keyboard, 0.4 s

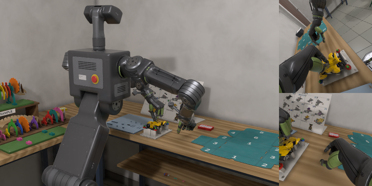R 231 616 1695, -28 86 44, 67 -16 73, 17, tips 15 24 124, 15 70 125, 7 44 74, -10 40 66, -21 39 60. L 94 584 1782, 2 100 1, -81 1 58, 0, tips 15 -38 124, 17 -48 125, 6 -44 72, -10 -40 64, -21 -40 57. Base. Camera 664, 0 23 97, 100 0 0

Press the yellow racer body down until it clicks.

L> d5 r12 s1 l1
